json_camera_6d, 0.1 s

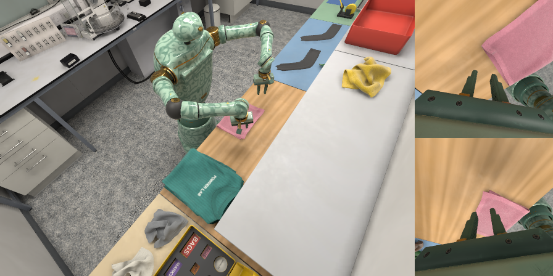R 197 -64 1127, 23 35 91, -97 14 19, 28. L 341 -289 1282, 9 63 77, -99 9 4, 30. Base. Camera 1054, -12 -55 -82
{"right": {"position": [0.197, -0.064, 1.127], "rotation": [0.057, 0.925, -0.375, -0.971, 0.138, 0.195], "gripper": 0.028}, "left": {"position": [0.341, -0.289, 1.282], "rotation": [0.044, 0.770, -0.636, -0.995, 0.093, 0.043], "gripper": 0.030}, "base": [0.000, 0.000, 0.000]}

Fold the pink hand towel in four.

{"right": {"position": [0.197, -0.064, 1.127], "rotation": [0.057, 0.925, -0.375, -0.971, 0.138, 0.195], "gripper": 0.028}, "left": {"position": [0.341, -0.289, 1.282], "rotation": [0.044, 0.770, -0.636, -0.995, 0.093, 0.043], "gripper": 0.030}, "base": [0.001, 0.003, 0.000]}
